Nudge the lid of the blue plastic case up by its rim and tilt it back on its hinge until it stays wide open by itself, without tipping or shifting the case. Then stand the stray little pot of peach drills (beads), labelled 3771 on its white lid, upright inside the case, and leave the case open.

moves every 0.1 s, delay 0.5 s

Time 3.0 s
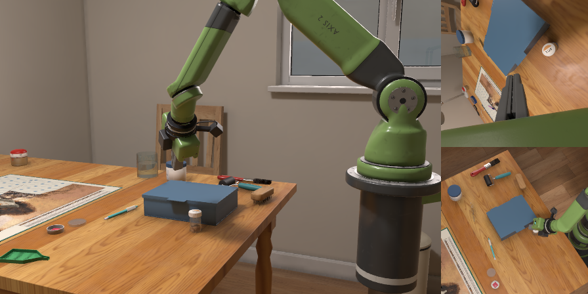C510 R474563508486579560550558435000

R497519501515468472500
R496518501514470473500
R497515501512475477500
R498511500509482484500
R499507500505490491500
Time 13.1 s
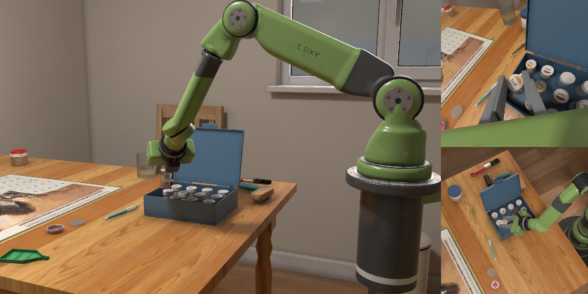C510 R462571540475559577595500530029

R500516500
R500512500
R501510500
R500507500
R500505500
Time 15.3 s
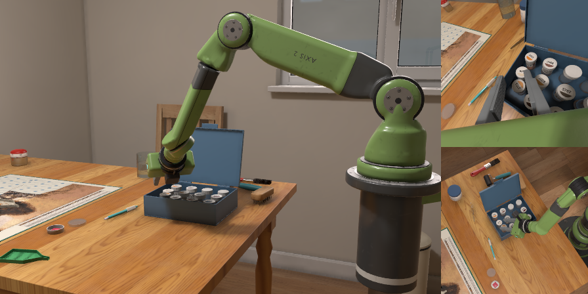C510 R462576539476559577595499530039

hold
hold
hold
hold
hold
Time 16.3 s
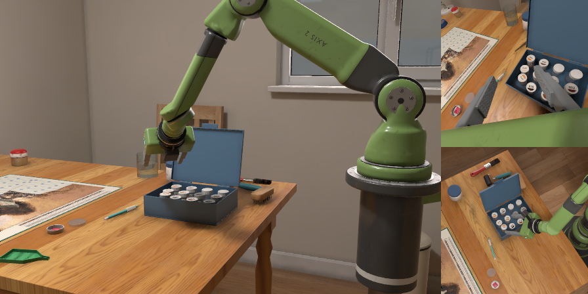C510 R463561528476559577595499530075

hold
hold
hold
hold
hold
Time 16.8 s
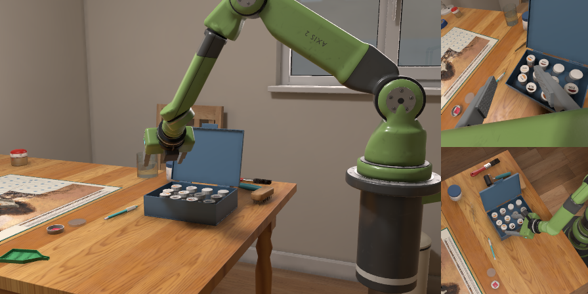C510 R463561528476559577595499530075

done
